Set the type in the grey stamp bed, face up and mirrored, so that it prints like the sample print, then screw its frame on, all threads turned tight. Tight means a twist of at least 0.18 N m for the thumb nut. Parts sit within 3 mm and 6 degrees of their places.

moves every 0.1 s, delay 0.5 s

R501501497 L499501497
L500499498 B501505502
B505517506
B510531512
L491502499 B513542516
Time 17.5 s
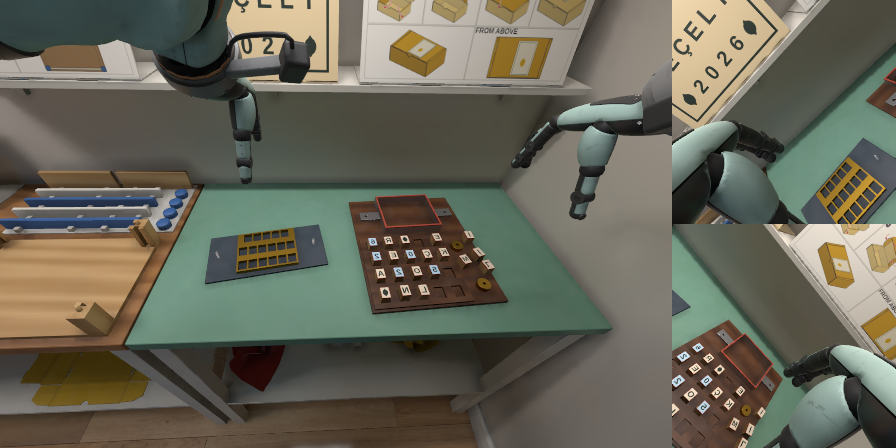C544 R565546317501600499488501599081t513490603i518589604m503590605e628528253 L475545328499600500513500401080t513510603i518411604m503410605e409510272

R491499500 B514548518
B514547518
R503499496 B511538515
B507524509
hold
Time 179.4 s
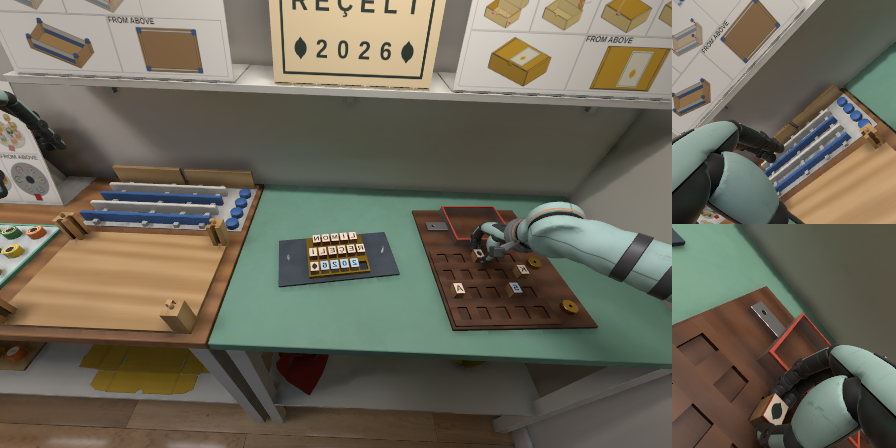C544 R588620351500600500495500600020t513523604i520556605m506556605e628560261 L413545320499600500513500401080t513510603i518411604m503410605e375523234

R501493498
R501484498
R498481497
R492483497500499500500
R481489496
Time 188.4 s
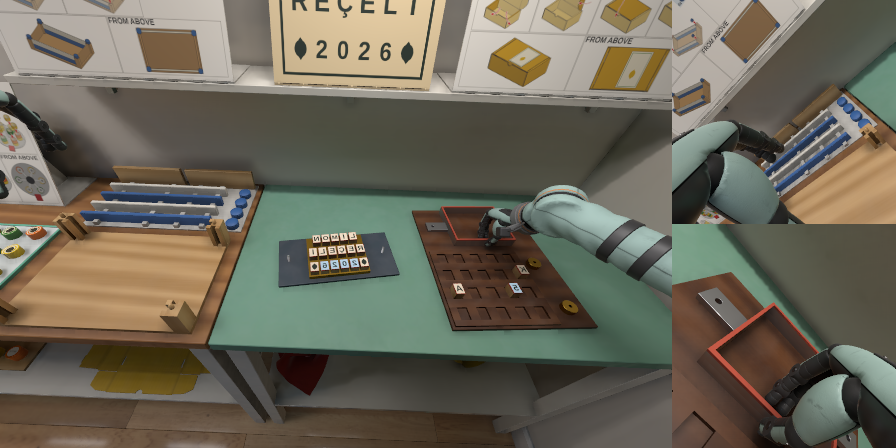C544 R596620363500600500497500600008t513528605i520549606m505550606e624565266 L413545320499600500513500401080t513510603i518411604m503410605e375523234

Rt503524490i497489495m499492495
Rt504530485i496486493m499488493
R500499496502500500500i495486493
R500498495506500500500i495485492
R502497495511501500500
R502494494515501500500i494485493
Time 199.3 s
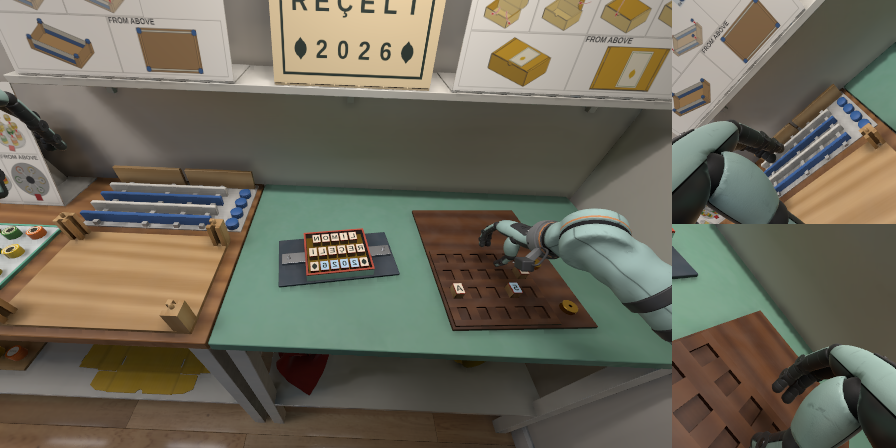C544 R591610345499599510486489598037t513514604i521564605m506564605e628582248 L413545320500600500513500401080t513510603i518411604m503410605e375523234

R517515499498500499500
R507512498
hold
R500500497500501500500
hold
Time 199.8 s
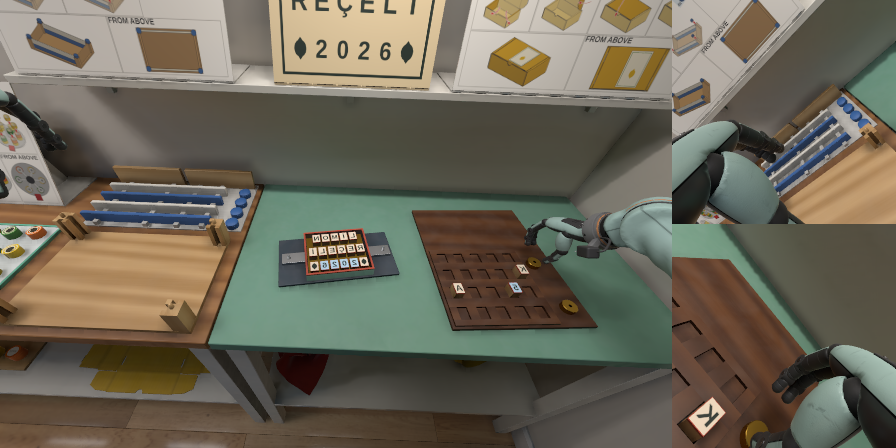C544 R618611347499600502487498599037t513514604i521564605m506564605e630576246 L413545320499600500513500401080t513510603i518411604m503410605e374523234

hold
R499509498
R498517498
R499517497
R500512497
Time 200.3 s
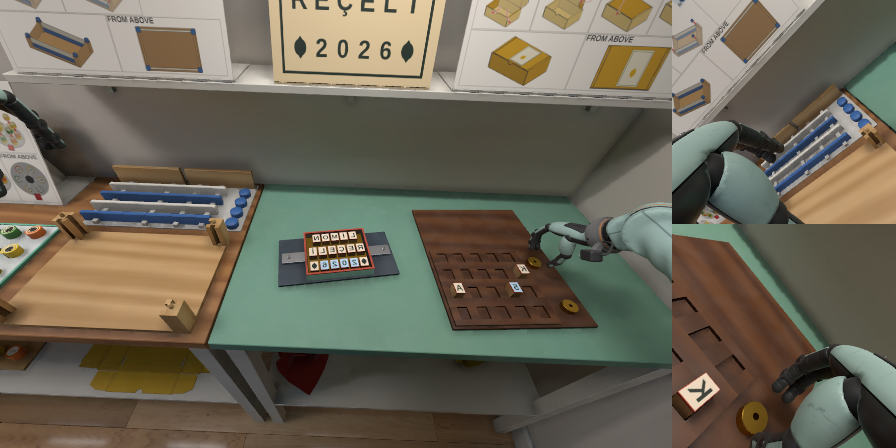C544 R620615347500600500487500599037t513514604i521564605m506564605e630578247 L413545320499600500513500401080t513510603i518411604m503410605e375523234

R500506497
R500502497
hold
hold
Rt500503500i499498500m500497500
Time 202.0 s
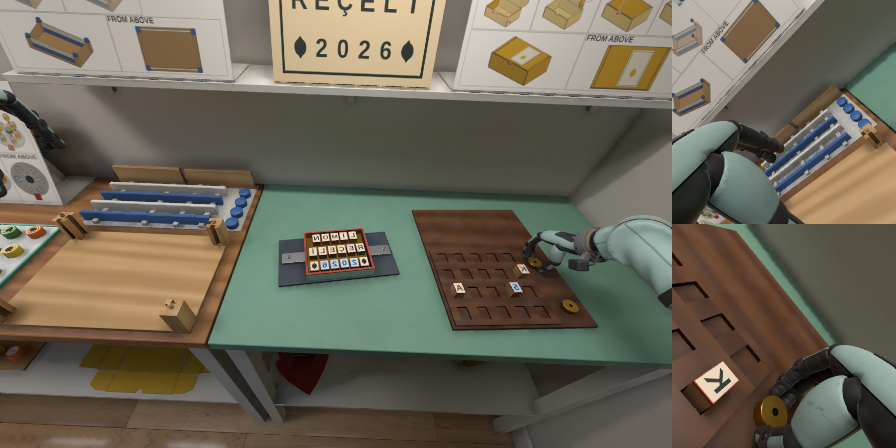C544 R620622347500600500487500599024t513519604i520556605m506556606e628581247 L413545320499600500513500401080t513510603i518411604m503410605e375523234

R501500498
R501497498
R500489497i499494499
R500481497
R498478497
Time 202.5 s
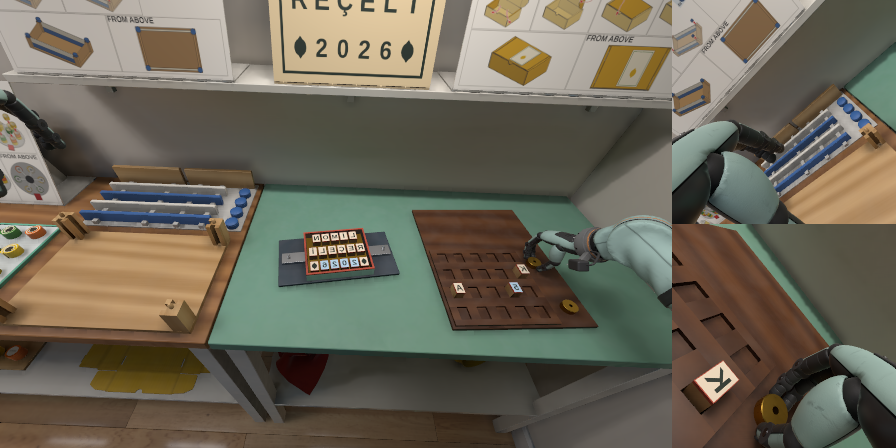C544 R620622347500600500487500599021t513522604i520557605m505555605e628581247 L413545320499600500513500401080t513510603i518411604m503410605e375523234

R492479497
R478487499
R463495501
R455498502
R452499502
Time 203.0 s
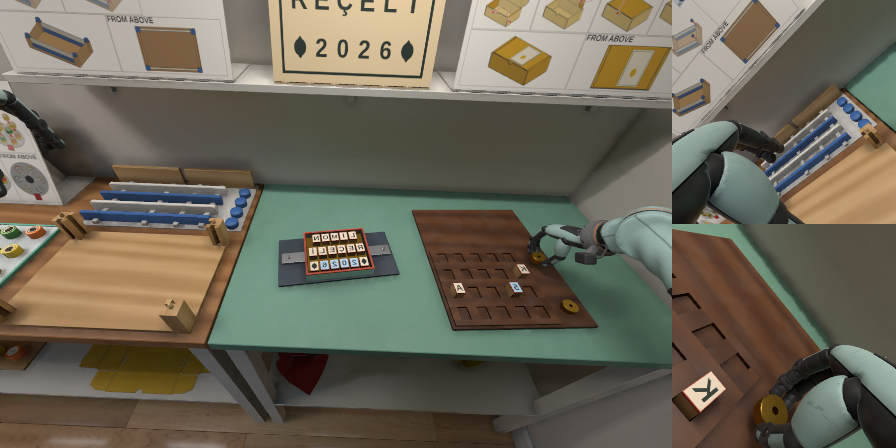C544 R620616347500600500487500599021t513522604i520557605m505555605e629579247 L413545320499600500513500401080t513510603i518411604m503410605e374523234

R450500502e479517533
R451500502e476519534
R451499502
R450500502
R451500502
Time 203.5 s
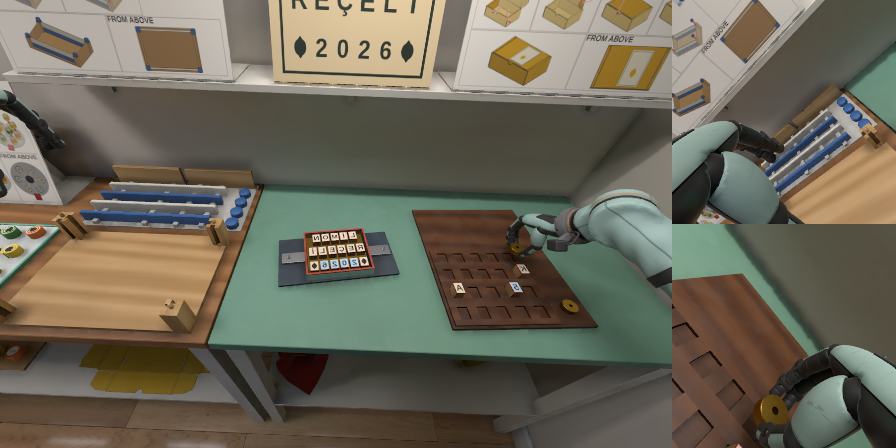C544 R602611349500600500487500599021t513522604i520557605m505555605e629576251 L413545320499600500513500401080t513510603i518411604m503410605e375523234

R451499503
R450499503
R450500502
R451500502
R452499502
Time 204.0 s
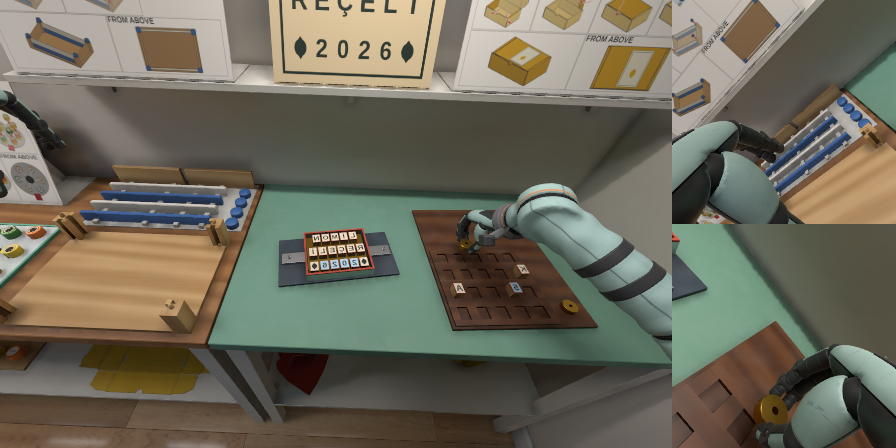C544 R575611351500600500487500599021t513522604i520557605m505555605e621581263 L413545320499600500513500401080t513510603i518411604m503410605e375523234

R455500502t499512497m500493498
R462502501
R476508500
R489513499
R497510498
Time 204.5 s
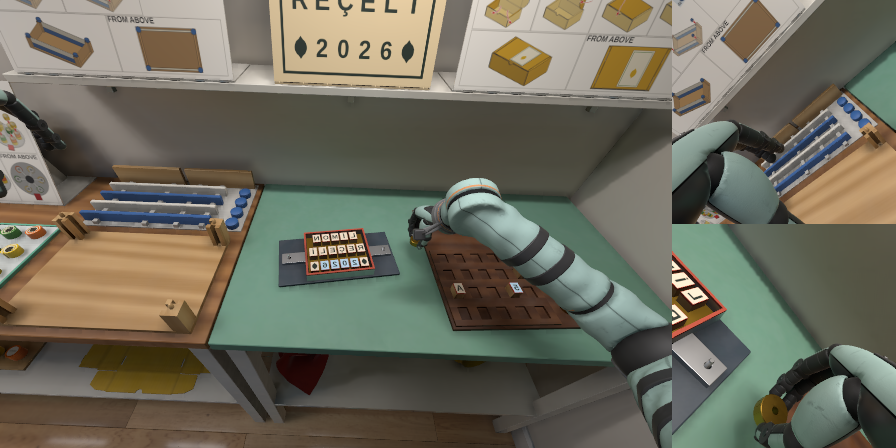C544 R547611354500600500487500599021t513522604i520557605m505555605e607586277 L413545320499600500513500401080t513510603i518411604m503410605e375523234

hold
hold
hold
R501502498
R501503498
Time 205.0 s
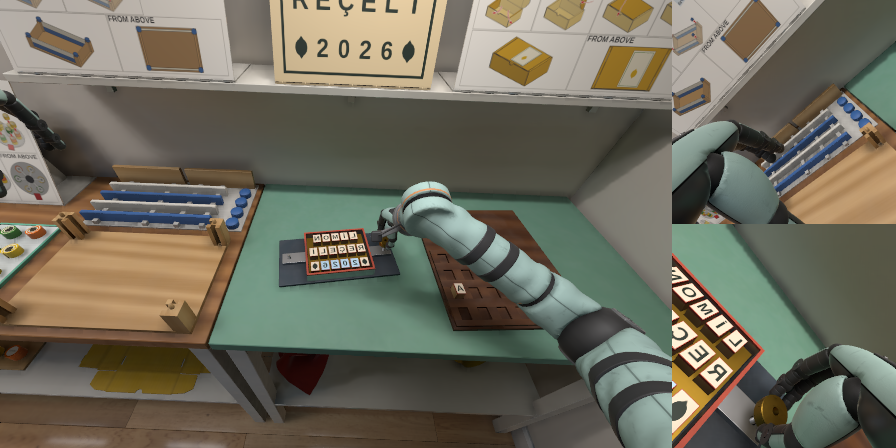C544 R533615355500600500487500599021t512522604i520556605m505555605e595590284 L413545320499600500513500401080t513510603i518411604m503410605e375523234

R501503498
R501503498t501512496
R500504498
R500504498
hold
hold
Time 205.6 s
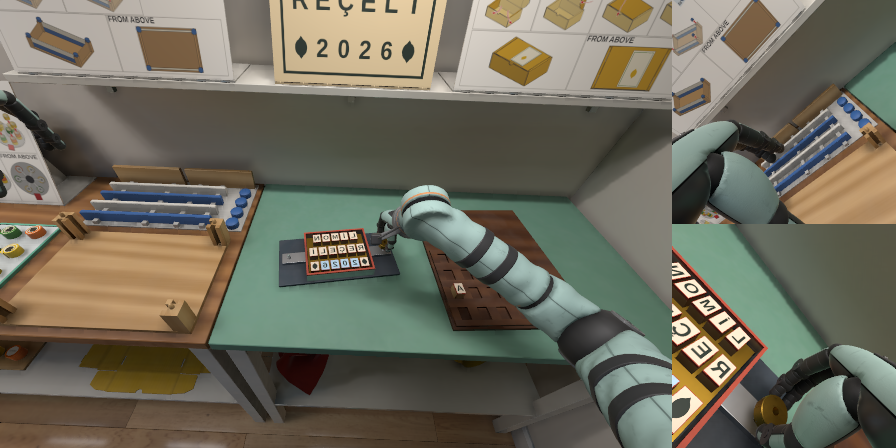C544 R533616355500600500487500599021t512522604i520556605m505555605e594590284 L413545320500600500513500401080t513510603i518411604m503410605e375523234

hold
R501502498t501506499i500497499m500496499
R501503498t500499500i500499500m500499500
R500502498i500501500m500501500
Rt500499500i500502500m500502500
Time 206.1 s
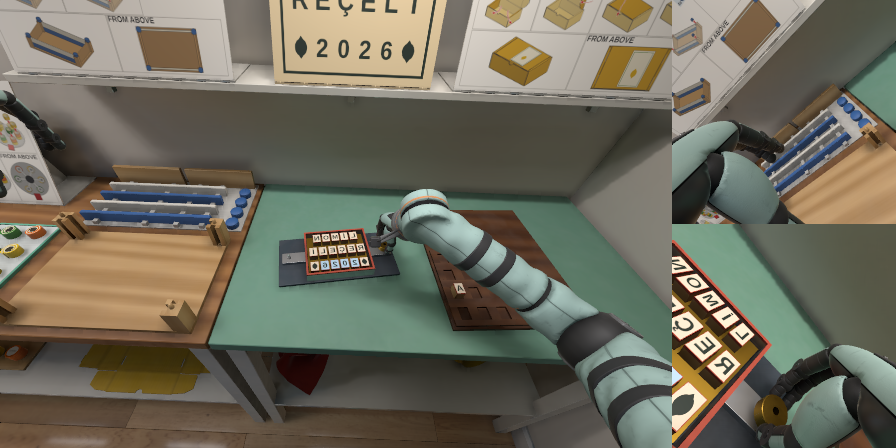C544 R533618355500600500487500599021t512522604i520556605m505555605e594591283 L413545320499600500513500401080t513510603i518411604m503410605e375523234

hold
R499500496
R492501491
R489501488
R507501492t500501500
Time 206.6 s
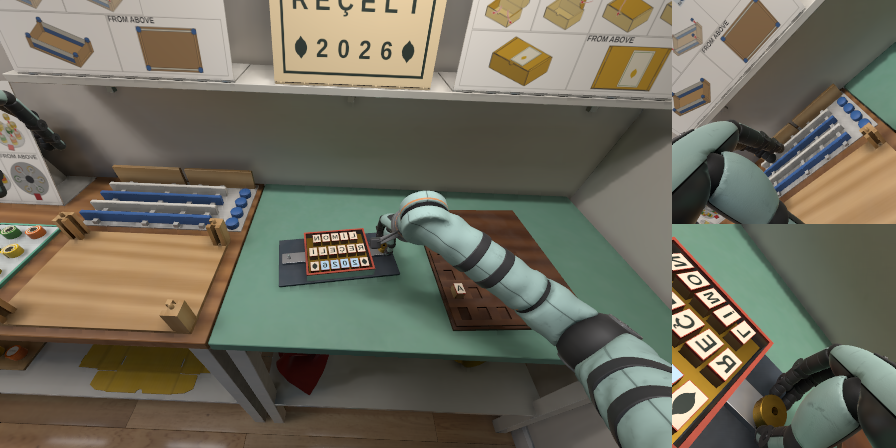C544 R533619355500600500487500599024t512520604i520558605m505556606e594592283 L413545320499600500513500401080t513510603i518411604m503410605e375523234

R527500499m500492498
R524500509i499498500m499489497
R507501515i498493499m500494498
R483500510500500500500m500502500
R468500498t500499500i500499500
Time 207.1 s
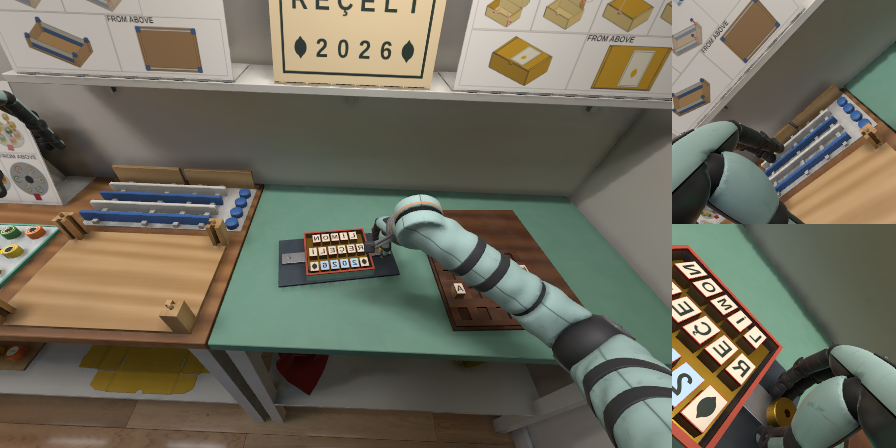C544 R531619353500600500487499599029t512520604i520559605m506565607e593593283 L413545320499600500513500401080t513510603i518411604m503410605e375523234

R476500485i500501500
R494500480t509507500m500502500
R518500487t503503500m500501500
R533500498
R526501510m499493499
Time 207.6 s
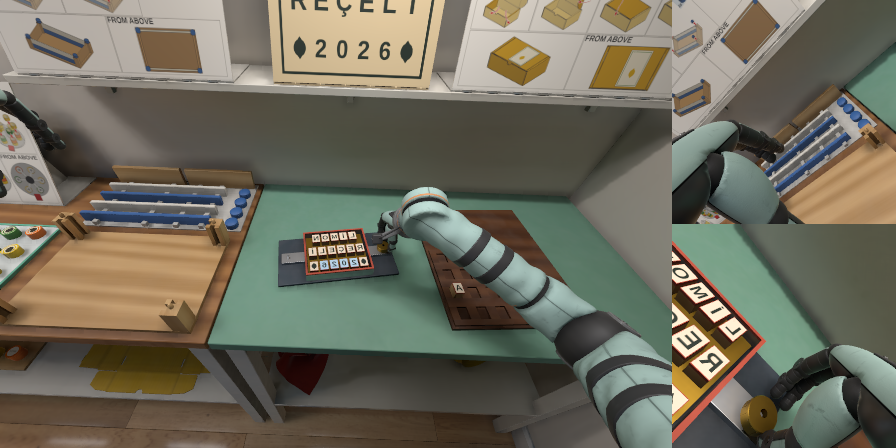C544 R533619358500600500487500599029t506516604i519558605m506557605e593591284 L413545320499600500513500401080t513510603i518411604m503410605e374523234

R508501516i499493499
R483499509i500497500m500499500
R467500497
R475500485
R494499480t507507500
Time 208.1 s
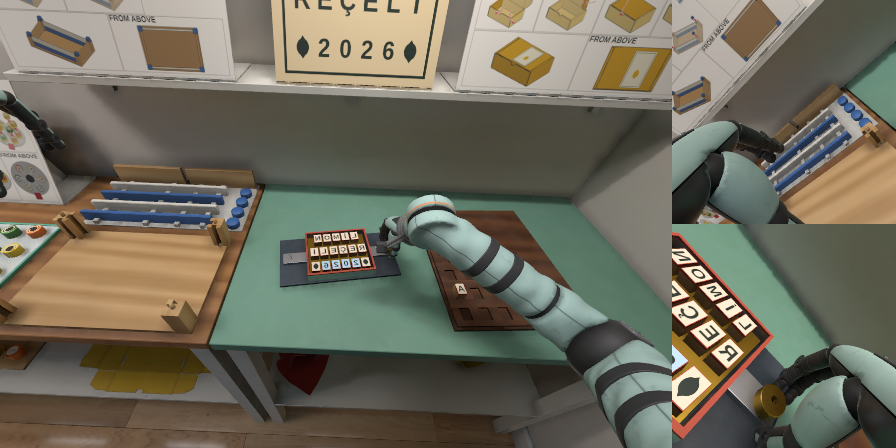C544 R537619354500600500487500599030t513520604i520564606m506561606e597592281 L413545320500600500513500401080t513510603i518411604m503410605e375523234

R519500487t502503500
R534501499i500501500
R526501510m499493498
R508501515i499494499
R483499509m500499500
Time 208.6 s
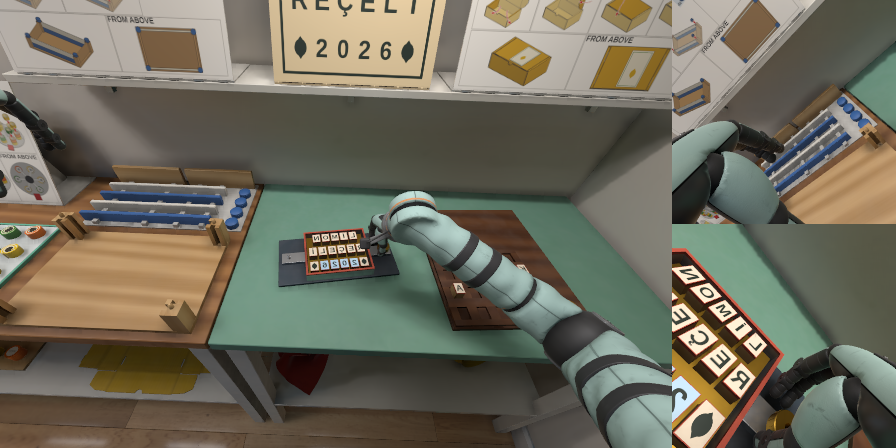C544 R529619354500600500487500599028t512518604i520559605m506559605e591593285 L413545320500600500513500401080t513510603i518411604m503410605e375523234

R468500498i500499500
R475500485
R494500480t507507500
R518500487t502503500
R534500499
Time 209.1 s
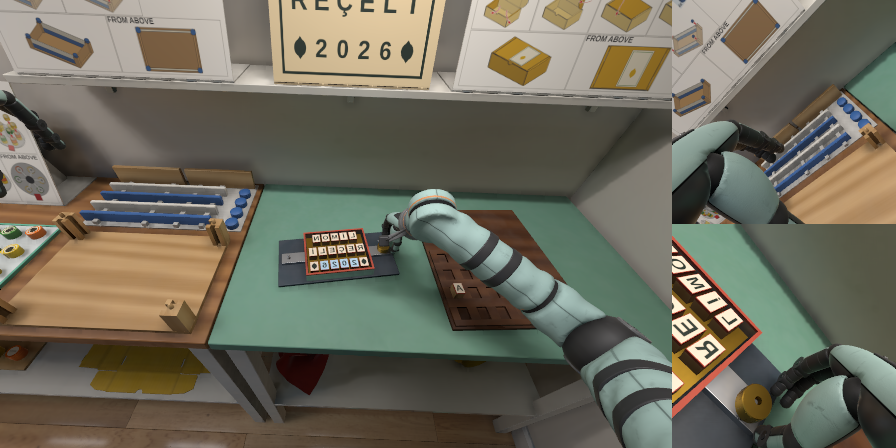C544 R536620358500600500487500599027t513520604i520559605m506559605e595592282 L413545320499600500513500401080t513510603i518411604m503410605e374523234

R527501510m498493498
R508501515
R482499509m500499500
R467500498
R475500485
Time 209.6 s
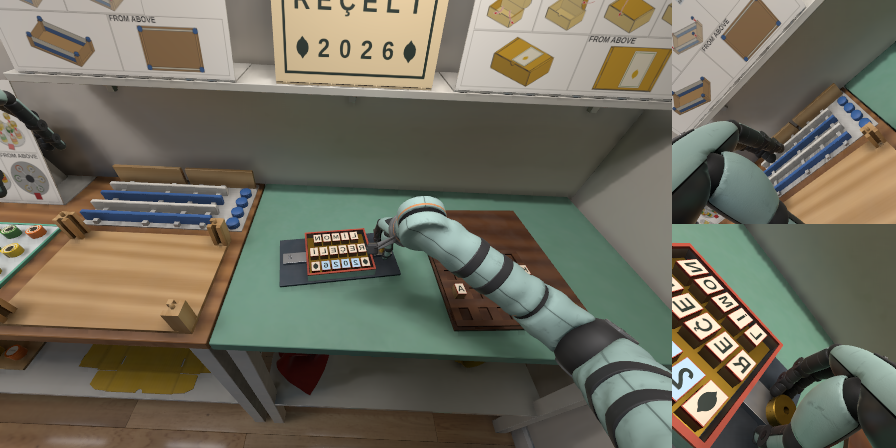C544 R534619353500600501486499599031t513520605i521562606m507565607e594593282 L413545320500600500513500401080t513510603i518411604m503410605e376523234

R494500479t507507500
R519500487t502503500
R534500499
R526501510
R508501516m499496499
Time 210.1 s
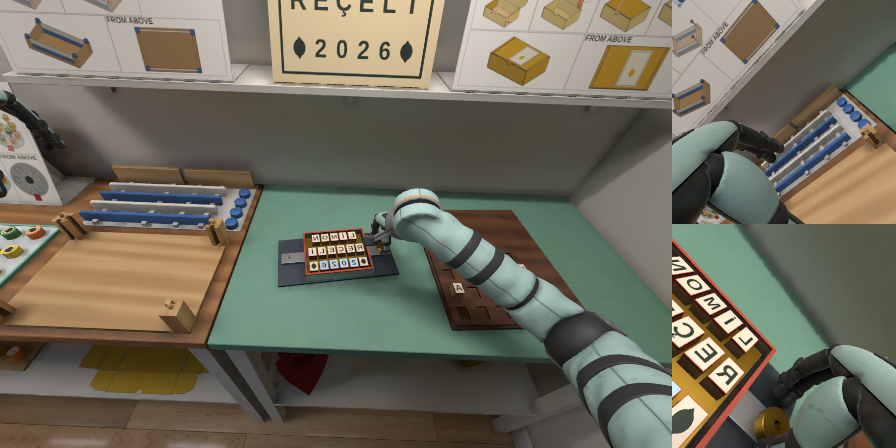C544 R529620357500600500487500599031t510515605i520559605m505559605e591593285 L413545320499600500513500401080t513510603i518411604m503410605e374523234

R483500509
R469500498
R484499492m500501500
R505500491t507507499
R512500493t503506499
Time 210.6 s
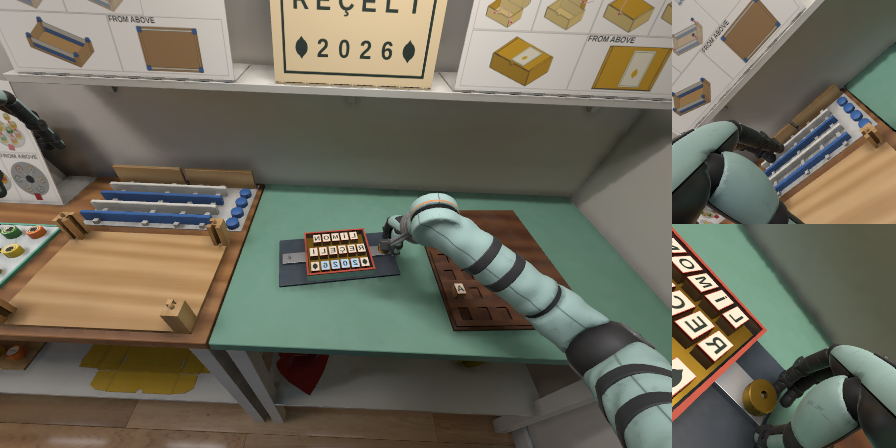C544 R537620356500600500487500599027t513520605i520560606m506559606e597593281 L413545320499600500513500401080t513510603i518411604m503410605e375523234

hold
Rt500501500
Rt499500500
R498500497t499499500
R492500491
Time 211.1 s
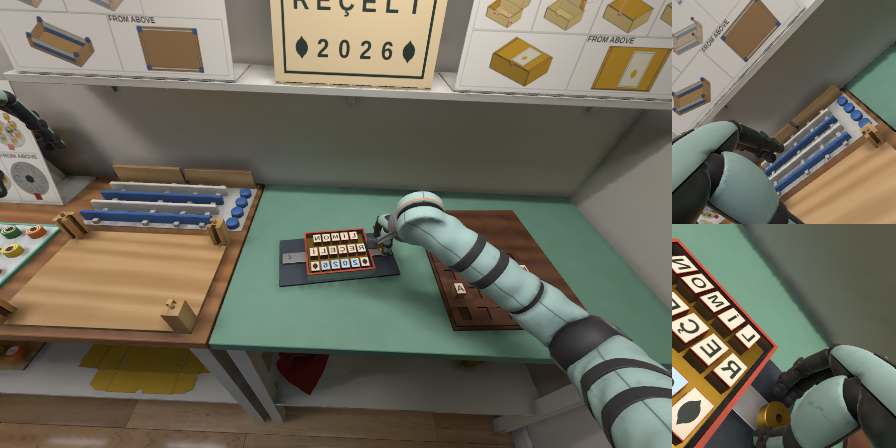C544 R533620356500600500487500599028t513519605i520559605m505559605e593593283 L413545320500600500513500401080t513510603i518411604m503410605e375523234

R489500487
R507500492m500498499
R526500499m500494499
R524500509m500491498
R507500516i498493499m500495499
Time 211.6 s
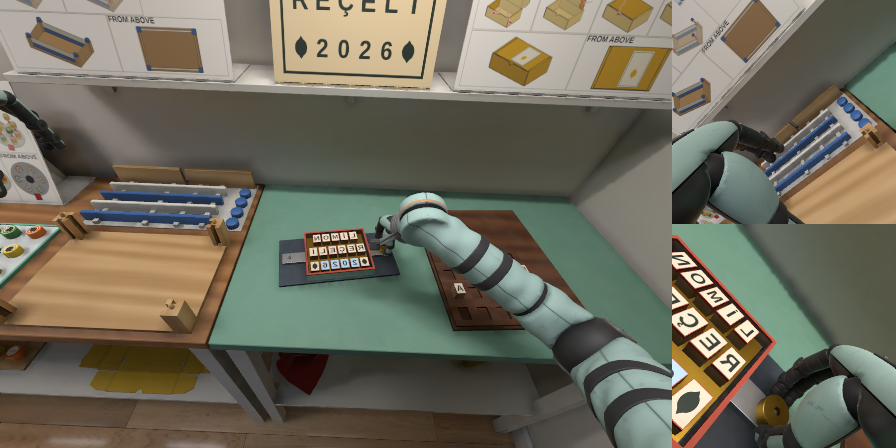C544 R532620355500600500487500599027t513520604i520559605m505560605e593593283 L413545320499600500513500401080t513510603i518411604m503410605e375523234

R483500510m500499500
R469501497i500499500m500501500
R476500485
R494500480t506507500i500501500m500501500
R518500487t502503500
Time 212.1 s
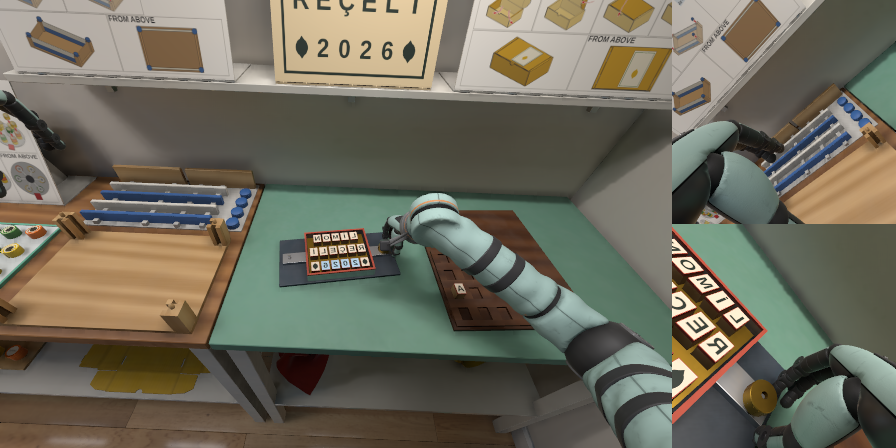C544 R537619357500600500487500599027t513519604i520560605m505558605e595592282 L413545320499600500513500401080t513510603i518411604m503410605e375523234

R533500498
R526501510m499493499
R508501516i499494499
R483500509m500499500
R468500497i500499500
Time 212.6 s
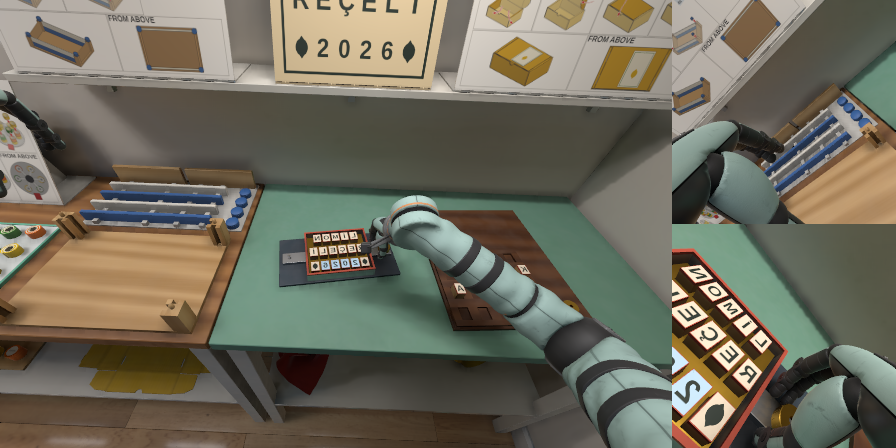C544 R530620353500600501487499599029t513519605i520559605m506563606e592594283 L413545320500600500513500401080t513510603i518411604m503410605e375523234

R476500485
R494500480
R518500487
R534500499t500501500
R527501510
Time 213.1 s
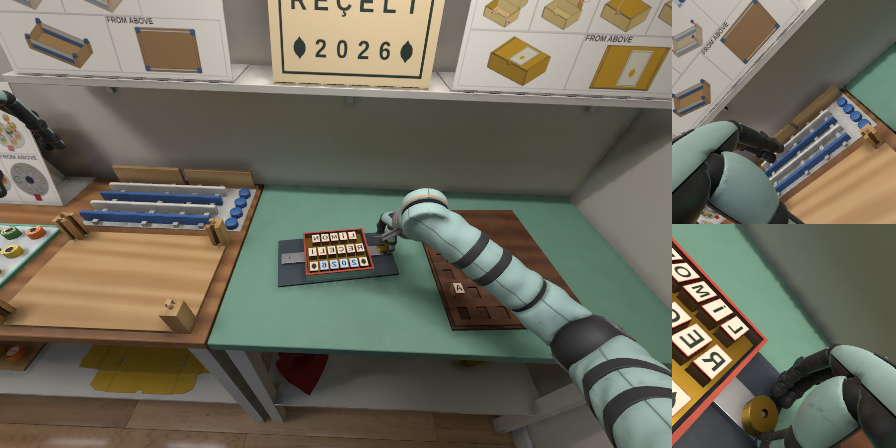C544 R530620357500600500487500599033t508513605i520559605m505559605e590593284 L413545320499600500513500401080t513510603i518411604m503410605e374523234

R508501516m499495499
R483500509i499497500m500499500
R467500497
R475499485
R494500480t507507500
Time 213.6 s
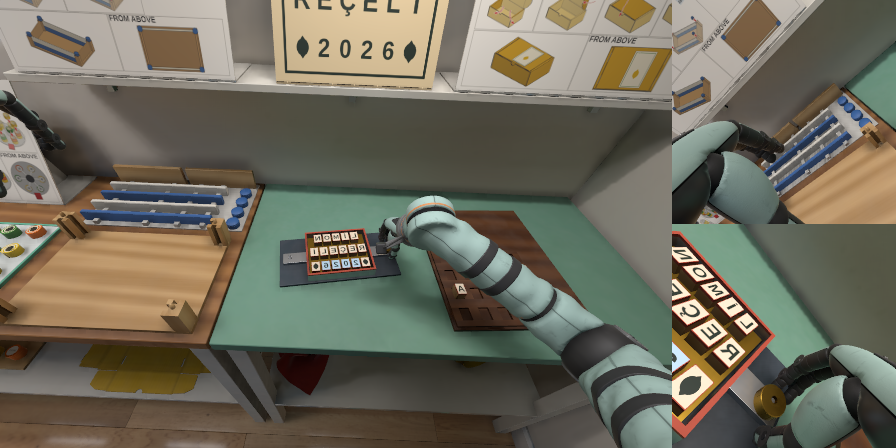C544 R537620354500600500487500599030t513520605i521564606m506561606e596594280 L413545320500600500513500401080t513510603i518411604m503410605e375523234

R519501487
R533500499t501501500i500501500
R526501510m498493498
R508501516i499494499
R483500509
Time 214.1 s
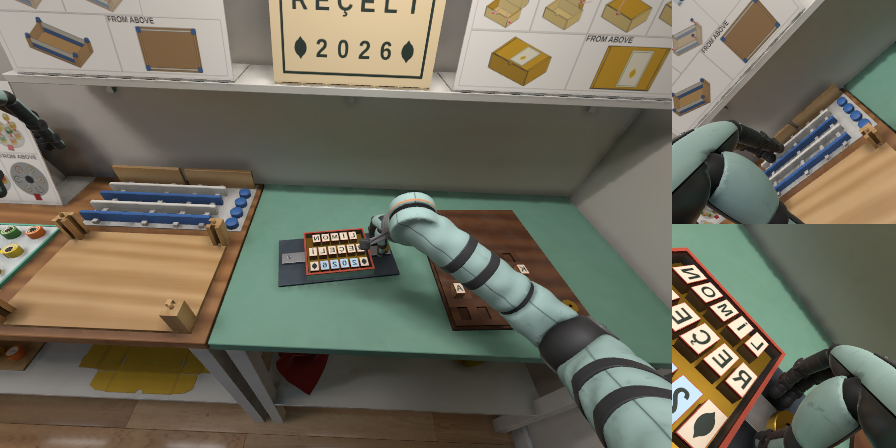C544 R529620354500600500487500599028t512518605i520559606m506559605e590594284 L413545320500600500513500401080t513510603i518411604m503410605e375523234

R468499497i500499500
R475499485m501500501
R494500480t507507499m501501500
R519501487t502503499
R533500499
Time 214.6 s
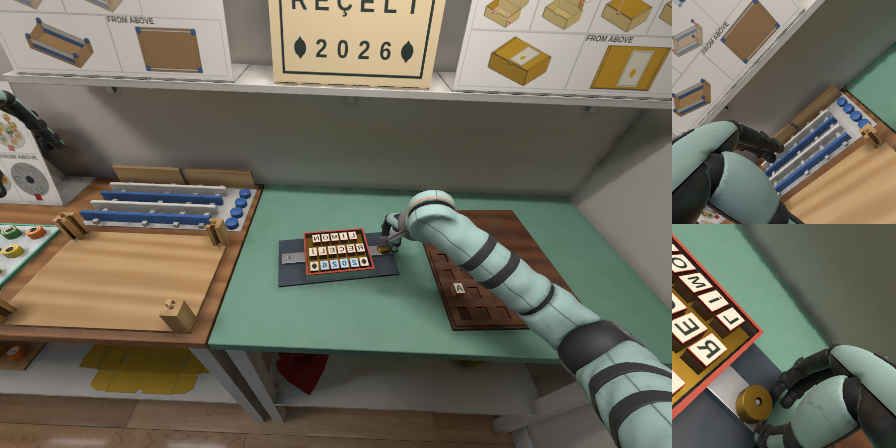C544 R536620358500600500487500599027t513520605i520559605m505559605e594593282 L413545320499600500513500401080t513510603i518411604m503410605e374523234

R526500510t499499500m498493499
R508501515
R483500509
R469500499
R483500492t503502500
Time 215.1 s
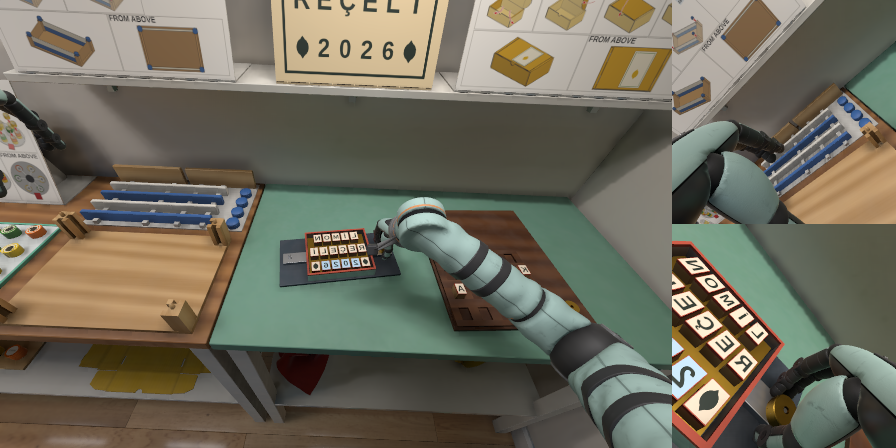C544 R534620353500600501487499599031t514520604i521562606m507566606e593595281 L413545320500600500513500401080t513510603i518411604m503410605e376523234

R506499490t506508500m501501500e501497501
R512500493t504506500
Rt502504500
Rt500501500
Rt499500500
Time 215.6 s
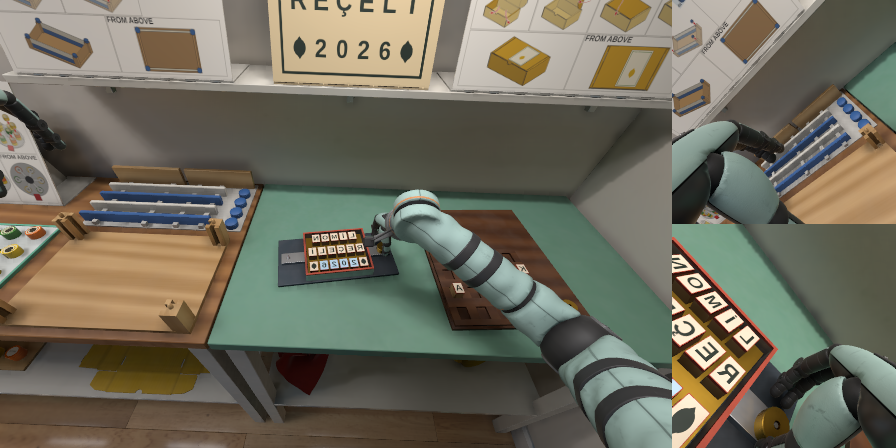C544 R530620357500600500487500599032t509514605i520559606m505559605e590594284 L413545320499600500513500401080t513510603i518411604m503410605e375523234

R499500497t498499500
R493500491
R490500487
R507500492
R527500499m499494499
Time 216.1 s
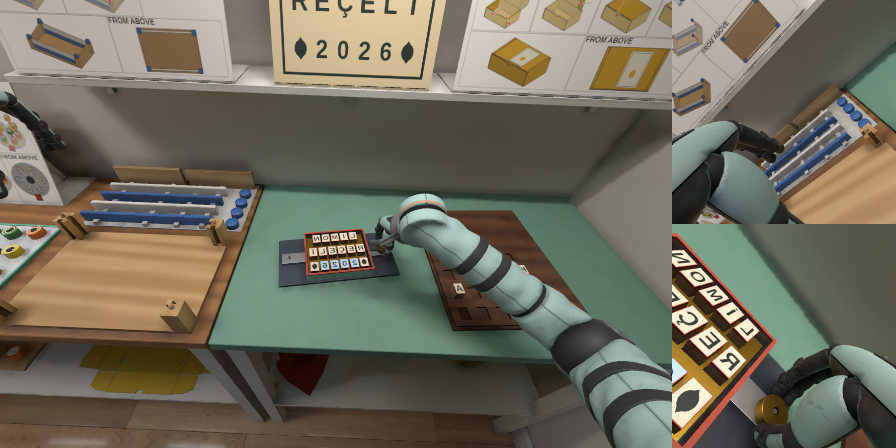C544 R533620356500600500487500599026t514520605i520559606m506559605e593594283 L413545320499600500513500401080t513510603i518411604m503410605e375523234

R524500509m499491499
R508500516i498493499
R484500510i499496499m500499500
R468500498i500499500m500501500
R476500485m500502500
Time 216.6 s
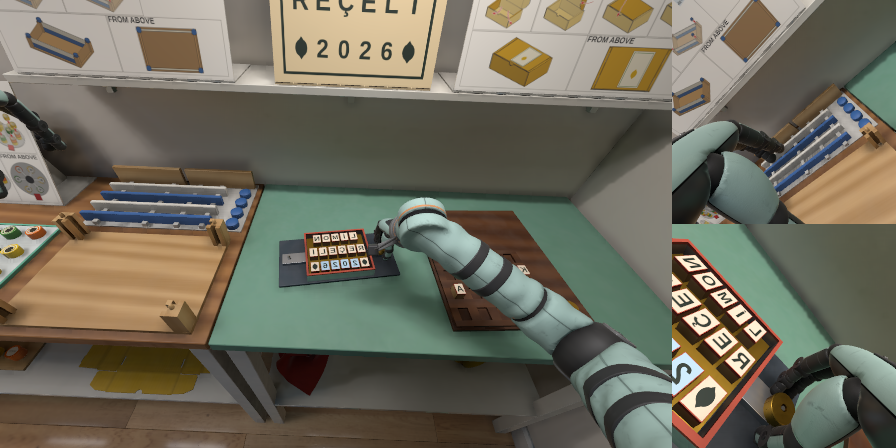C544 R534620353500600500487500599032t513520605i521563606m506565606e594595281 L413545320500600500513500401080t513510603i518411604m503410605e375523234

R493500479t509507500i500501500
R518500487
R533500499t501501500
R526500510m499492498
R509500516i498494500
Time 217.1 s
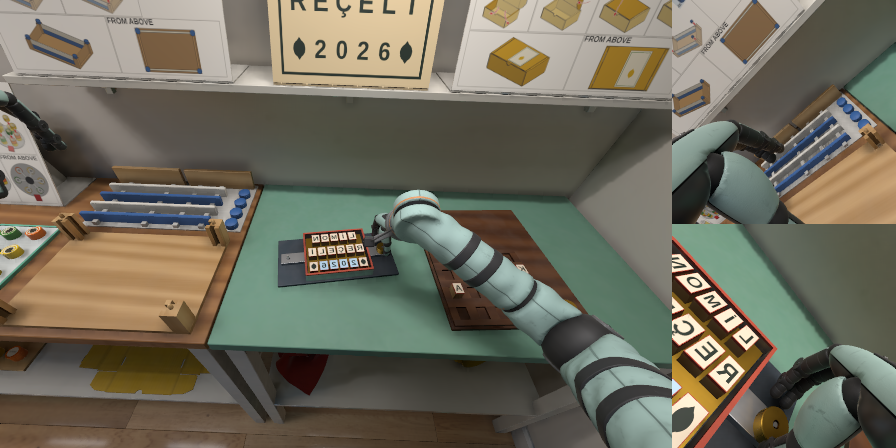C544 R529620357500600500487500599031t508515605i520559605m505558605e590594284 L413545320499600500513500401080t513510603i518411604m503410605e374523234

R484500509m500499500
R469500498i500499500
R483499492
R505499490t508507500
R511500493t505506499
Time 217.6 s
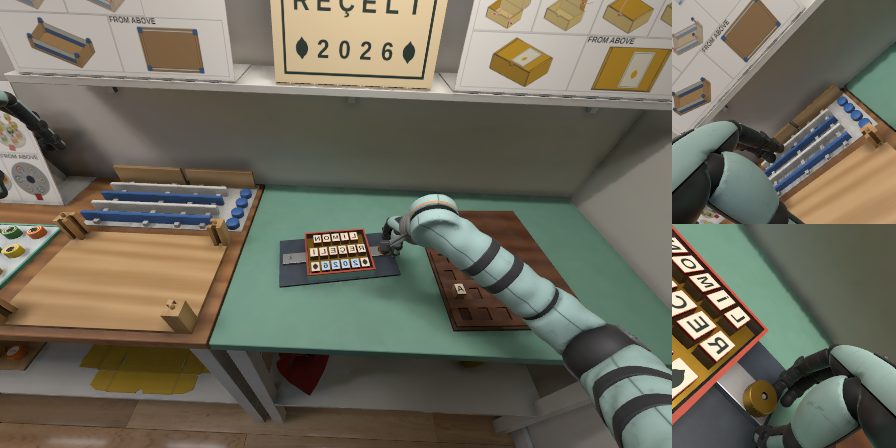C544 R537620356500600500487500599028t513520605i520561605m505559605e596594281 L413545320499600500513500401080t513510603i518411604m503410605e375523234

R506500496t502503500
Rt499500500
hold
Rt499503500i500497500m500497500
Rt499505500i500495500m500495500
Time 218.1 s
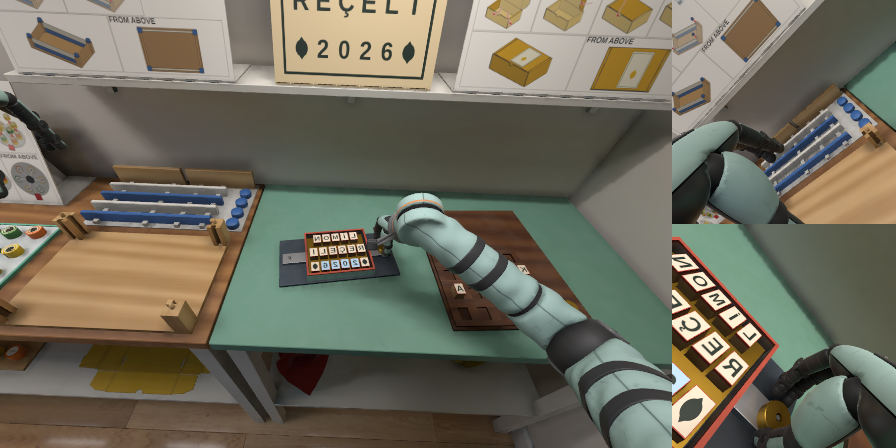C544 R533620356500600500487500599027t513519605i520559605m505559605e592594283 L413545320500600500513500401080t513510603i518411604m503410605e375523234

R500500498t500505500i500495500m500495500
Rt500506499i500497499m500497499
R500500498t502518494i499492497m499492496
Rt503528488i498487495m499487494
R500500498500501500500t503530487i498485495m499486494
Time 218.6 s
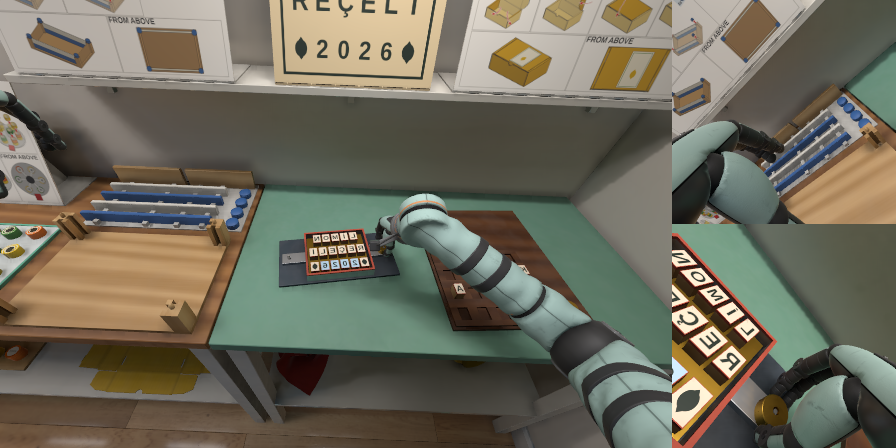C544 R533620355500600500487500599025t513521605i520558606m505558605e593594282 L413545320500600500513500401080t513510603i518411604m503410605e375523234

R500500498500506500500t503530487i498485495m500486494
R500499499500511500500
R500499499500513500500
R500499498500513500500
R500500498500510500500
R501500498500507500500
R501499498500505500500
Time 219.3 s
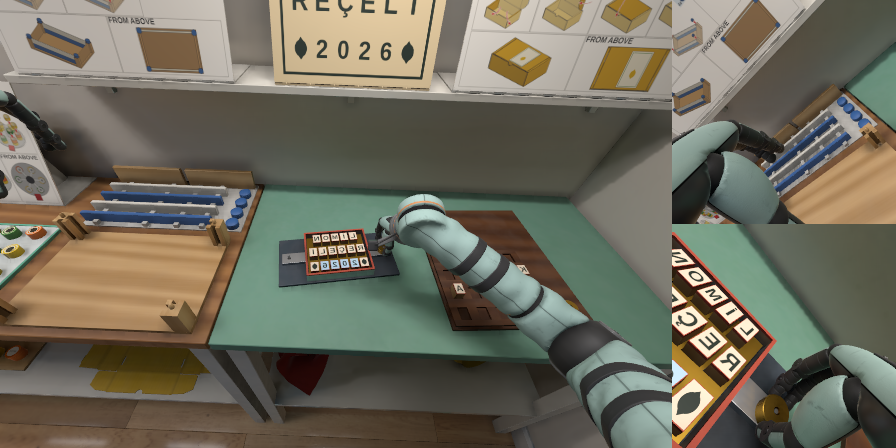C544 R533620355500600500491500600019t513523604i521555605m505555605e592595282 L413545320499600500513500401080t513510603i518411604m503410605e375523234

R501499498500504500500t508528488
R501500498500504500500
R501500498500504500500
R501499498500504500500
R501499498500505500500
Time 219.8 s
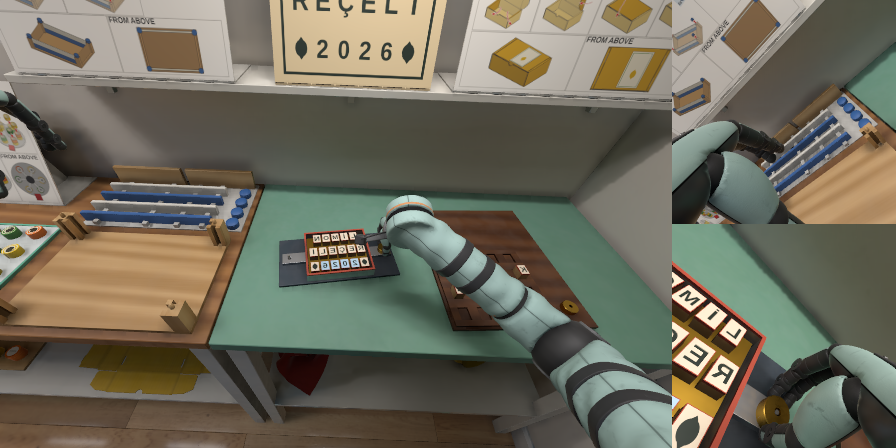C544 R533620355500600500510500599019t510524604i521554605m506556605e587597283 L413545320500600500513500401080t513510603i518411604m503410605e375523234

R501500498500505500500t510528489i497487496
R501500498500504500500
R501499498500504500500
R501500498500505500500t510527489
R501500498500505500500m499487494
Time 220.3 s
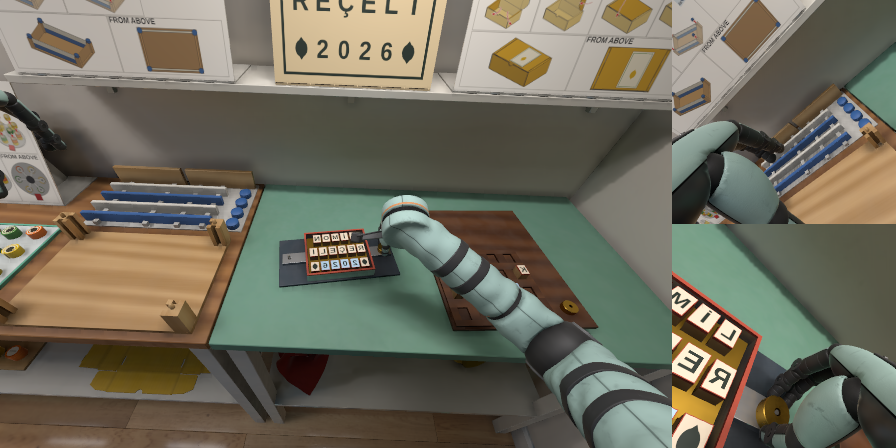C544 R533620355500600500517500598019t509524604i521554605m506556605e585598283 L413545320500600500513500401080t513510603i518411604m503410605e375523234

R501500498500505500500i497488496m499487495
R501500498500505500500t509526490
R501500498499504500500
R501500498499504500500
R501500497500505501500e492494508
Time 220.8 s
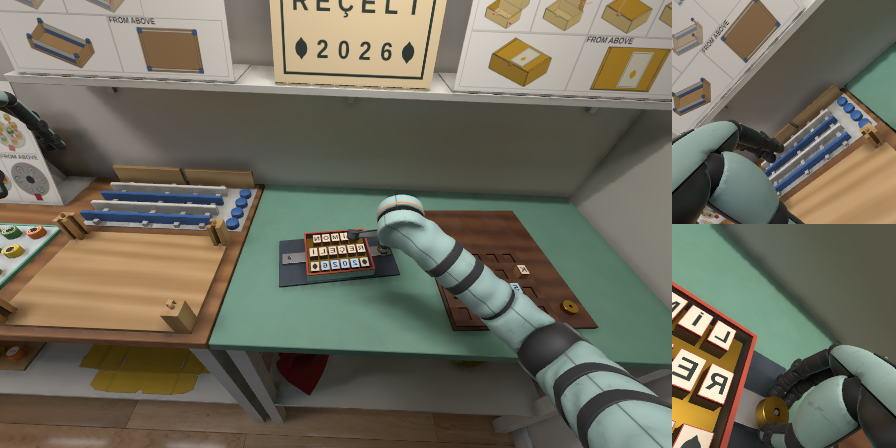C544 R533620355500600501526499597019t511523604i521554605m506556605e583599284 L413545320500600500513500401080t513510603i518411604m503410605e375523234

R501500497500505501500
R501500498500504500500
R501500497500503500500
hold
hold
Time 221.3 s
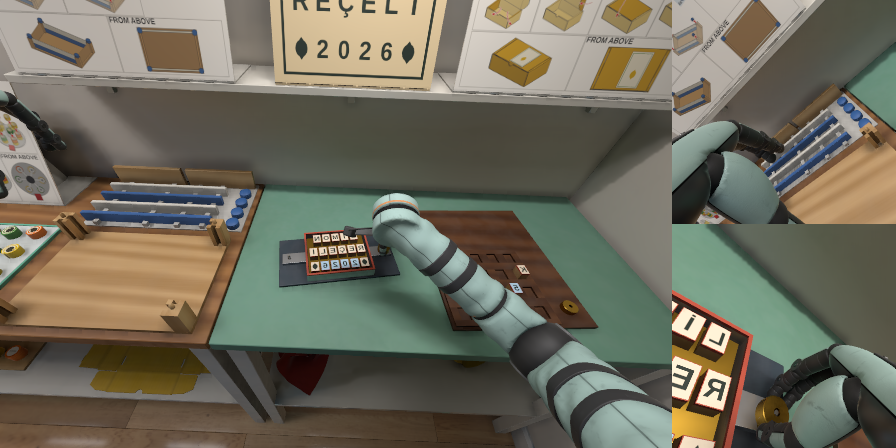C544 R533620356500600500532500595019t512523604i521554605m506556605e580600284 L413545320500600500513500401080t513510603i518411604m503410605e375523234

hold
hold
Rt503489500i501509500m501509500
Rt502484499i500507499
Ri500507499m501509499
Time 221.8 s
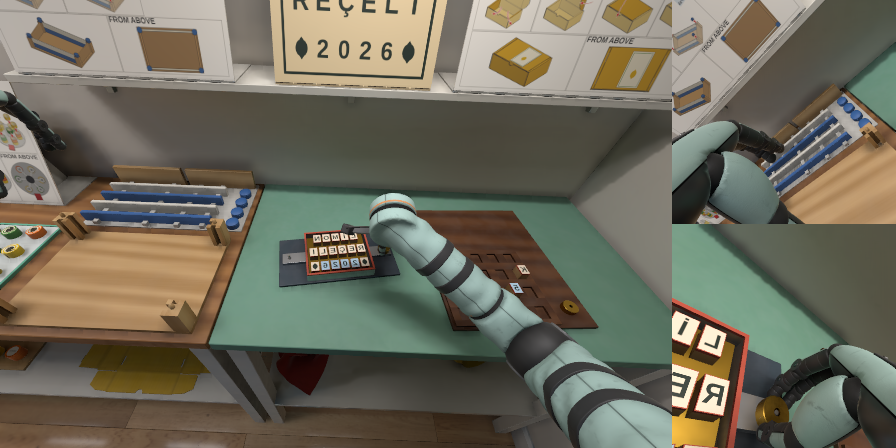C544 R533620355500600500538500593019t512523604i521554605m506556605e580600284 L413545320500600500513500401080t513510603i518411604m503410605e375523234

R500500498i499507500m500505500
Rt501501500i498503500m498500500
Rt501505501i498501501
Rt501506501i498499501m498498500
hold
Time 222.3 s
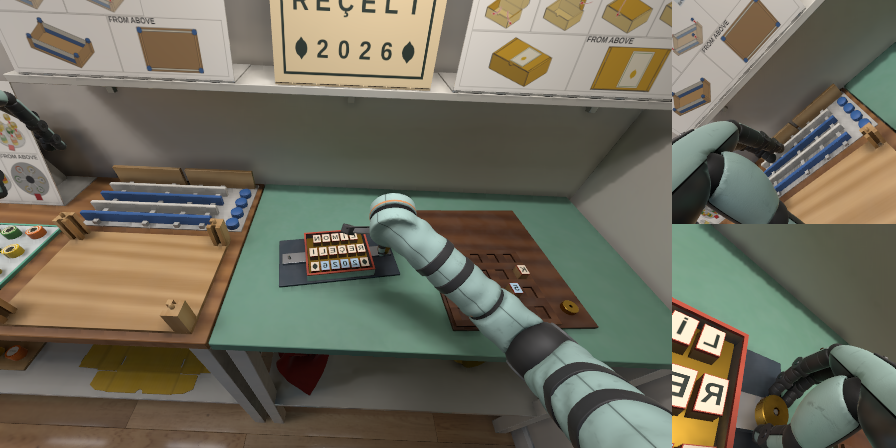C544 R533620355500600500538500593031t514517604i521559605m506561605e579600284 L413545320500600500513500401080t513510603i518411604m503410605e375523234

Ri499499500
Rt500501500
hold
hold
R500500497t497505500i502495500m502495500
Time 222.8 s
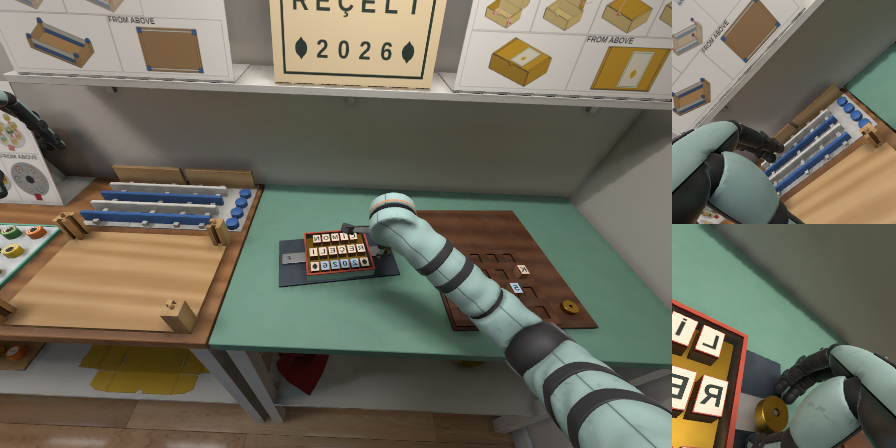C544 R533620356500600500538500592039t515513604i519564605m504564605e579600284 L413545320500600500513500401080t513510603i518411604m503410605e375523234

R499500497t497510500i502489500m502490500
Rt498512500i502489500m501489500
Rt500504499i500498499m500499499
Rt501513496i499495498m499495497
Rt503524491i498490496m499490495
Rt503528488i498487495m499487494
R501499497500501500500t503527489m500487495
R501499497500506500500t503528489i498486496m500485495
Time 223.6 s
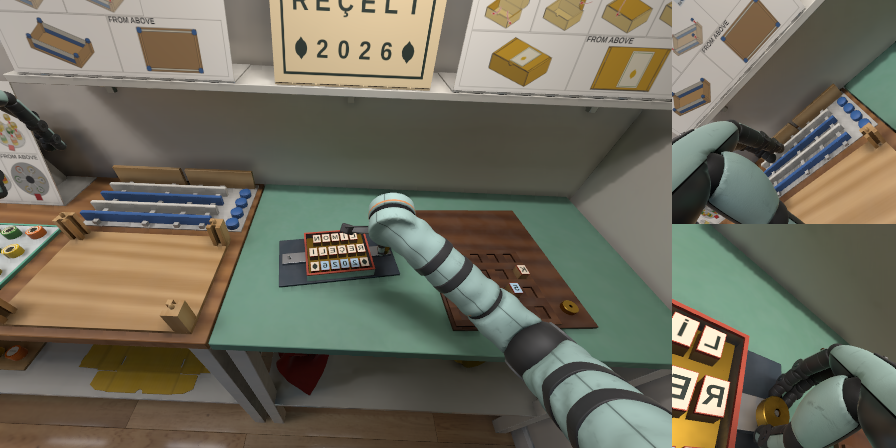C544 R533620356500600500538500592022t513521605i520556606m506557606e579600284 L413545320500600500513500401080t513510603i518411604m503410605e375523234

R500499498500511500500
R500499497500513500500t504528488i497486495
R500499496500513500500
R501499497500510500500
R501499496500506500500
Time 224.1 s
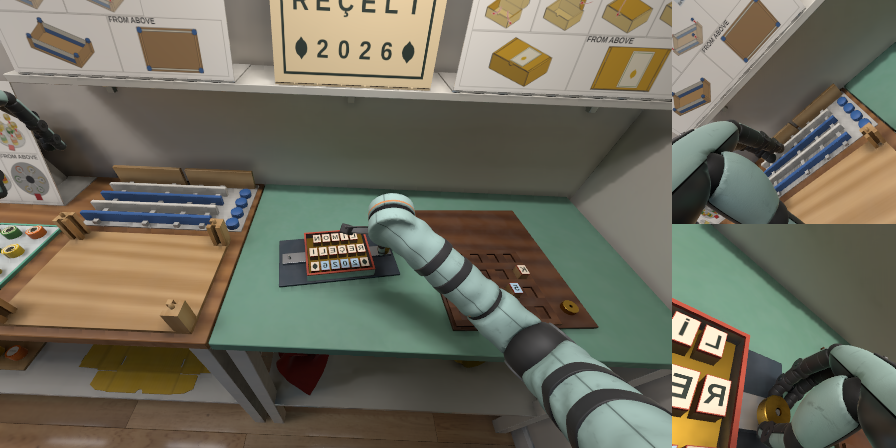C544 R533620355500600500540500592019t512524604i520555605m505556604e579600284 L413545320500600500513500401080t513510603i518411604m503410605e375523234

R501499496500505500500t509528488m499485493
R501499496499505500500
R501499496499504500500
R501499495500504500500t511528489i498487496
R502499495500504500500
